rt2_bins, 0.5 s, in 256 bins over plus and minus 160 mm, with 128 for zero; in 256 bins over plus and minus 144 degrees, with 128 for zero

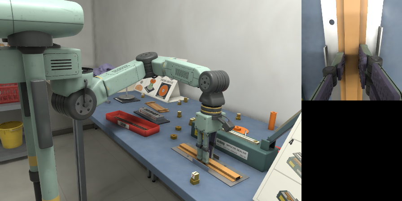R 563 -291 876, 0 0 -100, -100 2 0, 22. Base. Camera 17 -745 1246, 55 79 -27, 82 -56 2

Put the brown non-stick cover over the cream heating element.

0 129 129 178 128 128 128 217 128 128 128
